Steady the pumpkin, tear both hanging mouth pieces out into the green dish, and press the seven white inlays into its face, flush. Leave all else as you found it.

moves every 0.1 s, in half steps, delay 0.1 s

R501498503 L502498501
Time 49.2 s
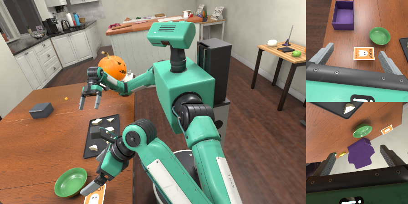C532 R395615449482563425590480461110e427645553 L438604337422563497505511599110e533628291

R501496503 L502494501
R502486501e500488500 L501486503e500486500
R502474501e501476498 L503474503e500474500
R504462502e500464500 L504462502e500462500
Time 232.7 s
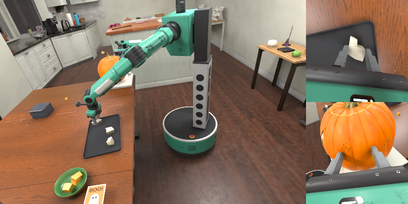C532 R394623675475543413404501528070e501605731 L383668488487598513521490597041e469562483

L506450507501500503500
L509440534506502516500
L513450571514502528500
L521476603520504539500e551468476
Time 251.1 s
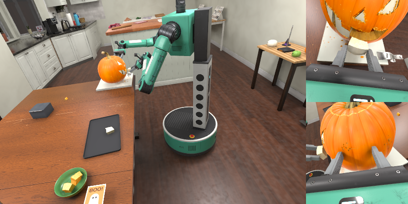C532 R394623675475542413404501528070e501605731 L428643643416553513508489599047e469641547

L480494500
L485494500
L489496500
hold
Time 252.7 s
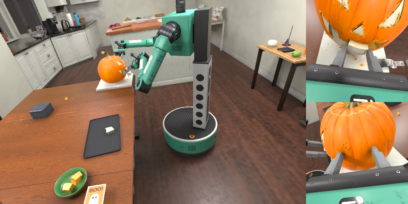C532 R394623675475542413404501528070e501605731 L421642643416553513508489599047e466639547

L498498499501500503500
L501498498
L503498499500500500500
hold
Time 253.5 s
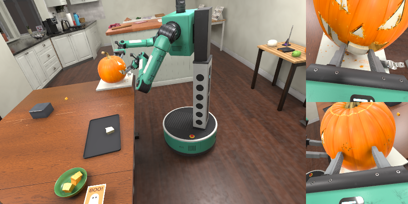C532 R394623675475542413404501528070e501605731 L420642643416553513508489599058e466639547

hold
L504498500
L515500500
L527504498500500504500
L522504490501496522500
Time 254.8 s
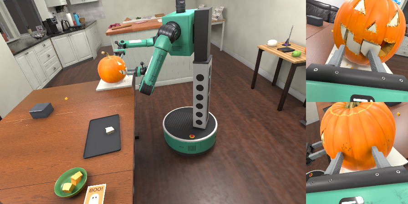C532 R394623675475542413404501528070e501605731 L422643635400494505506490599058e471640539

L489496500
L490496498
L490496498
L494496499
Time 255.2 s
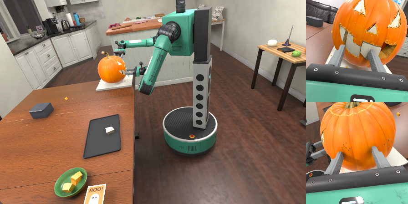C532 R394623675475542413404501528070e501605731 L419642635400493505506490599058e470639540

hold
hold
hold
L527500498
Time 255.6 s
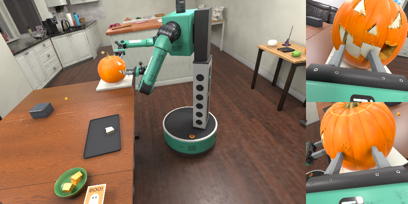C532 R394623675475542413404501528070e501605731 L419642635400493505506490599058e470639540

L548504490502502501500
L540510456503506499500
L516516418505510498500
L490520391506514496500e495432380
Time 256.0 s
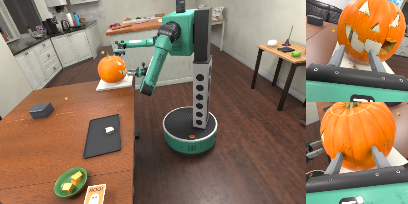C532 R394623675475542413404501528070e501605731 L426644629400494508508489599058e473639535

L476518383507514494500e489414378
L471516379507512490500e493404384
L473516380506508485500e496396392
L474514378508508482500
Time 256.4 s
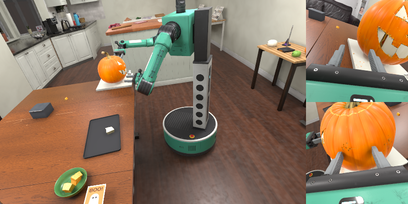C532 R394623675475542413404501528070e501605731 L420649601402501518517482597058e472616504

L476512379509506480500
L477510375508504477500
L481510377507502475500
L482508375506500470500
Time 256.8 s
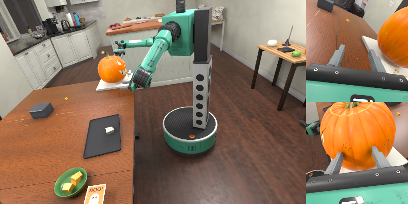C532 R394623675475543413404501528070e501604731 L414652575404517522517473595058e472589487

L484508376505498467500
L485506372504498465500
L489504373505496463500
L491502374506494461500
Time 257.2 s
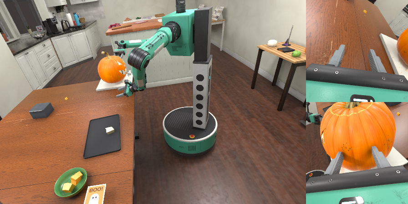C532 R394623675475543413404501528070e501604731 L411654548411540522508466594058e473558481

L491502372503494458500
L494500371501492457500e516390509
L498498373500490454500e519408510
L500496374499490452500
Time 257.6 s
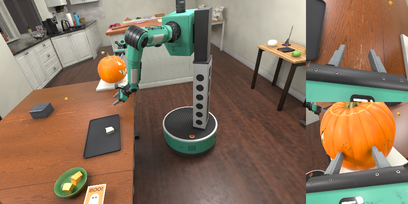C532 R394623675475543413404501528070e501604731 L409654521427565518492465593058e476534482

L501494370497490451500
L504494369495490450500
L507492371494488447500
L510488369492488447500
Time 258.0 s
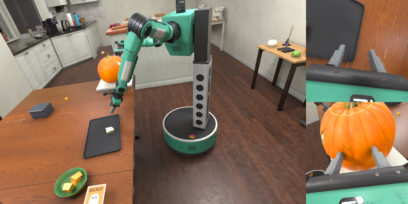C532 R394623675475543413404501528070e501604731 L409654493454588511473474593058e483525482

L511488372490490446500
L512494379490492448500e473530502
L511502392488492451500e468548499
L509518428493494466500e468552499
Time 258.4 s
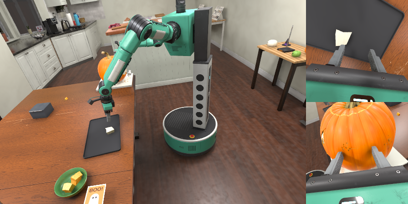C532 R394623675475542413404501528070e501604731 L410652470485599503462491592058e481528482

L505532467496498483500e477550497
L505526493498500495500e488532497
hold
hold
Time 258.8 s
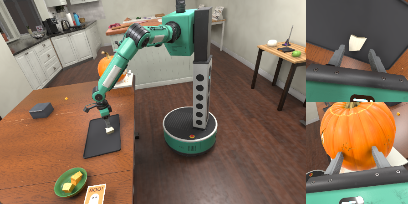C532 R394623675475543413404501528070e501604731 L410657463497600500459498591058e477536481

hold
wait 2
L501498503
hold
hold
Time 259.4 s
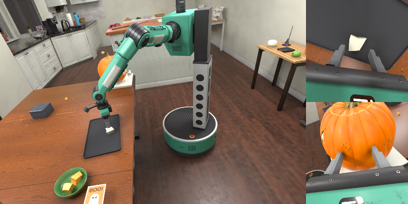C532 R394623675475543413404501528070e501604731 L410657463496600500459498591058e477536481

L502498501
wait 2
L501512498
L499530497
L497542497497500501500
L497542497
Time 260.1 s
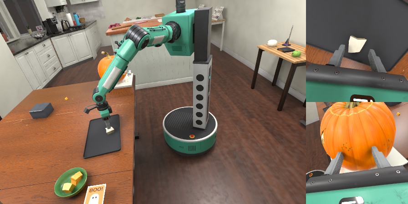C532 R394623675475542413404501528070e501604731 L410662463496600500459498591058e475541481

L499532497
L501522498
L501510498
hold
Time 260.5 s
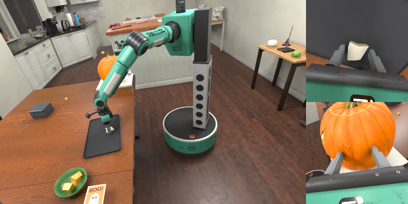C532 R394623675475543413404501528070e501604731 L409668462496600499459499591058e474546481

hold
hold
L502498501
L502498501500498500484
hold
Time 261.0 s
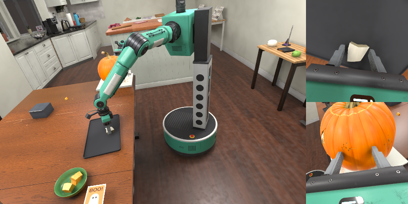C532 R394623675475543413404501528070e501604731 L409669462496600499459499591056e474546481

hold
hold
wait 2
L502472501
L502448505500502504500
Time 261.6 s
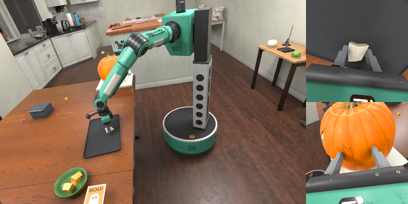C532 R394623675475543413404501528070e501604731 L409669462496600499458499591043e474546481

L506432533500504520500
L512436564500506535500
L516452590501508548500
L515472607504510558500
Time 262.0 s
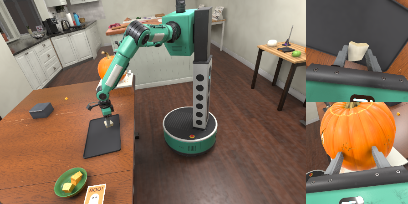C532 R394623675475542413404501528070e501604731 L410656471478598499462492592043e480526483

L518482616504510562500
L520482617502512562500e469474526
L521480620498514560500
L521478624497514562497
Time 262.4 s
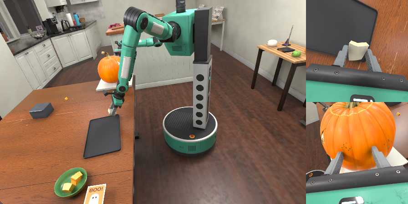C532 R394623675475542413404501528070e501604731 L414651496439579505477477595043e476519487

L525478626496514561496
L525478626494516560508
L525478630490516559500
L525478630489514556500
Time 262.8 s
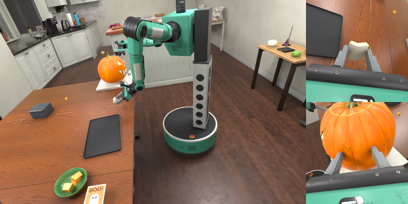C532 R394623675475543413404501528070e501604731 L418646522412546510498475597042e474537482

L526478633488512554500
L527480631488512549500
L526482633489510547500
L526482633487508545500
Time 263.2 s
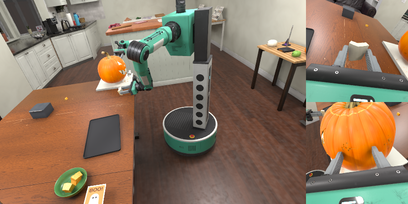C532 R394623675475543413404501528070e501604731 L424641549402512516514486598043e474568481

L526482633487506540500
L525484630486506538500
L525486630488504534500
L522486631490500528500e500636576
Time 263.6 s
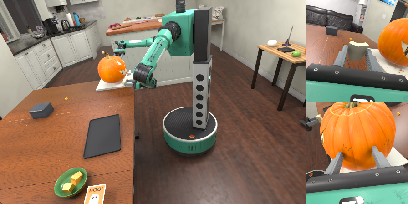C532 R394623675475542413404501528070e501604731 L428638573403488519519498598043e475592487

L520488630492496523500e497626588
L518490632494494519500e497618599
L518494627494492515500e501608609
L514496626496490509500e502600618
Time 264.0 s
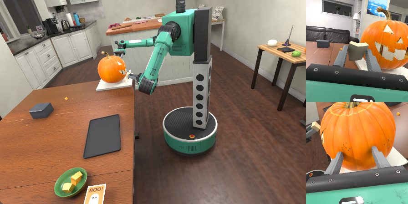C532 R394623675475542413404501528070e501604731 L433636605406470516515508599043e476626511

L509498626499486502500e505594631
L508500625502484496500e511584642
L506504624505478489500e520576656
L502506623506474481500e526564668
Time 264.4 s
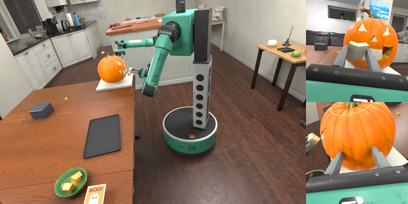C532 R394623675475542413404501528070e501604731 L434636628405469507505509600043e478640532

L497510614507472473500e532548670
L491512607510470467500e555536671
L479510576507476473500e565526634
L468504530504488484500e539510567
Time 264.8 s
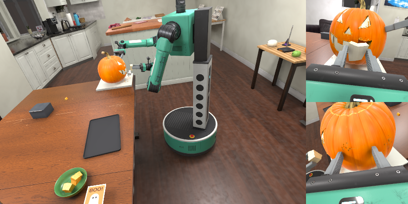C532 R394623675475542413404501528070e501604731 L433638653402486485484504599043e486651568

L468500497502496494500
R502498494500498500500
R502498494 L497500497
hold
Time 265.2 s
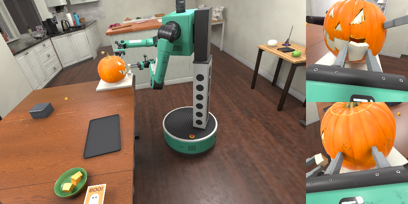C532 R395623675475542413404501527070e501604731 L428638657402493479479504598043e491653577

hold
L502498496
hold
L502498494
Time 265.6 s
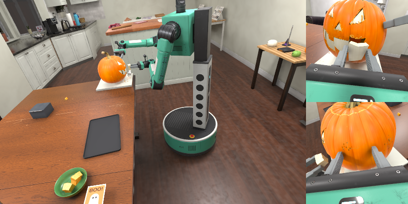C532 R395623675476542413404501527070e501604731 L428638657402493479479504598043e491653577

L502498494
hold
hold
L488498493501500494500
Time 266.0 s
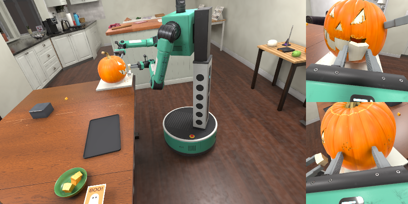C532 R395623675476542413404501527070e501604731 L428638657402493479479504598043e491653576

L476496490499500487500
L475494492498502488500
L483496495
L487498495501500498500
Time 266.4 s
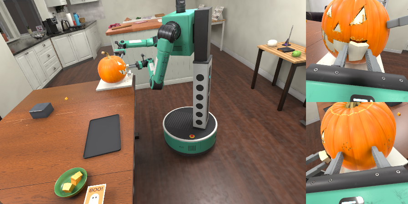C532 R395623675476542413404501527070e501604731 L423638656402500480480506598043e489652576

L490498493
hold
L499498497
hold
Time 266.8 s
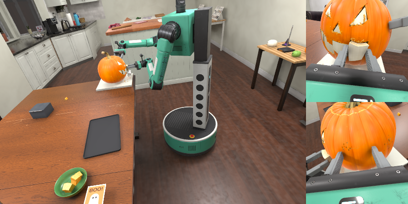C532 R395623675476542413404501527070e501604731 L422638655402501479480506598043e489652575

hold
hold
hold
L502498501
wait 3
L493498495
L487498495
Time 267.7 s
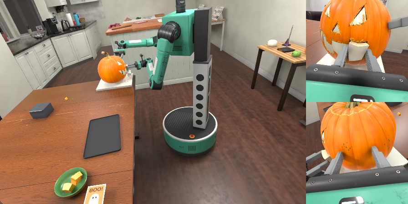C532 R395623675476542413404501527070e501604731 L422638655402501480480506598043e489652576

L485498494
L487498495
L492498494
hold
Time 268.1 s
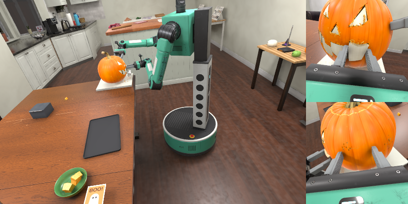C532 R395623675476542413404501527070e501604731 L419638655402501480480506598043e487652575

hold
L499498497500500500512
hold
hold
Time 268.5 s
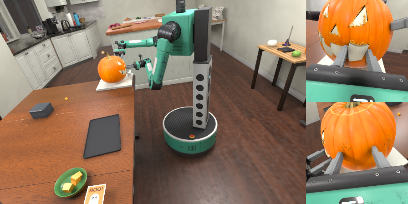C532 R395623675476542413404501527070e501604731 L418638654402501479480506598055e487652575

hold
L509500499
L520502504
L525502498504502502500
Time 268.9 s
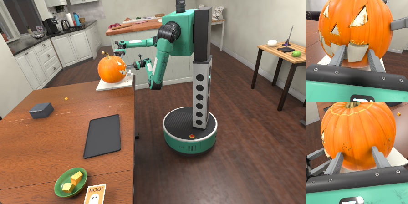C532 R394623675476542413404501527070e501604731 L419638655402501479480506598055e487652575

L520502478509504504500
L512502462511504505500
L508502460513504505500
L502500470509502504500
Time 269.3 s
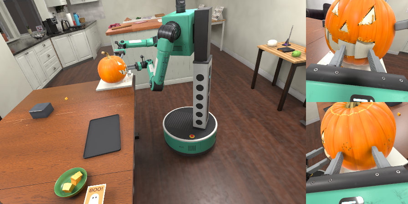C532 R395623675476542413404501527070e501604731 L423639650402500482482500598055e490653570

L494498482
L491496492502500501500
L487496495
L489498495
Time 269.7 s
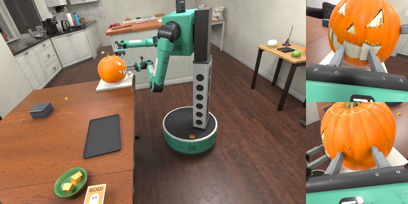C532 R395623675476542413404501527070e501604731 L421639647402499483483496598055e490652565

hold
hold
hold
R507490514500500500510 L525498502500500500525
R513478536 L550496506500502500500
